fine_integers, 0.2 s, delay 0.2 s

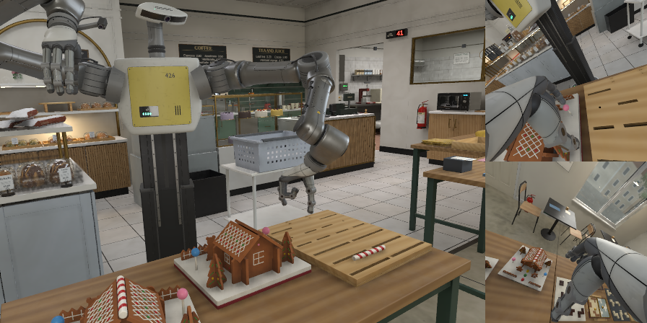R 602 -200 1323, 0 0 -100, 100 0 0, 104, tips 9 -10 133, 25 112 135, 7 113 135, -11 113 131. L 532 367 964, -7 1 -100, 75 66 -5, 50, tips 11 -2 134, 16 -89 130, 7 -47 80, -11 -43 71. Base. Camera 1492 -14 1298, -96 22 -19, 23 97 -4
60240,-20002,132304,-22209,-22213,25,10370,876,-996,13307,2489,11225,13492,652,11268,13534,-1138,11308,13135,53186,36696,96386,-12592,-28030,379,4963,1067,-215,13375,1600,-8862,13031,693,-4734,8017,-1054,-4340,7086,0,0,0

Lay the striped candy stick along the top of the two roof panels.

60278,-19975,132283,-22211,-22211,31,10370,877,-993,13308,2491,11221,13493,655,11266,13535,-1140,11305,13136,55267,41460,95751,-3655,-29807,427,2754,1374,-1803,12263,1731,-7220,12326,691,-4735,8027,-1052,-4341,7032,6,-13,-2
